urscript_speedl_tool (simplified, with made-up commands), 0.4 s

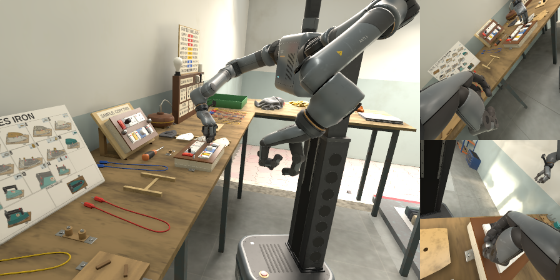R 17 396 1287, 0 100 1, 46 1 -89, 10, tips 15 31 123, 24 57 125, 6 58 124, -13 41 61. L 173 261 602, 0 100 1, 83 1 -56, 11, tips 17 -27 108, 26 -66 109, 6 -44 75, -13 -40 67. Base. Camera 463, 2 30 95, 100 -6 0

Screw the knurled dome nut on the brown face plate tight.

right: speedl(in_tool([-0.001, 0.003, 0.000, 0.00, 0.00, 1.73]), a=5)
right: rq_move(255)
right: set_thumb([0.000, 0.003, -0.003])
right: set_index([0.000, -0.003, -0.002])
right: set_middle([0.000, -0.002, -0.002])
right: set_ring([0.000, 0.003, -0.008])
left: speedl(in_tool([0.000, 0.000, 0.000, 0.00, 0.00, 0.00]), a=5)
left: rq_move(226)
left: set_thumb([0.000, 0.000, 0.000])
left: set_index([0.000, 0.000, 0.000])
left: set_middle([0.000, 0.000, 0.000])
left: set_ring([0.000, 0.000, 0.000])
set_base([0.000, 0.000, 0.000])
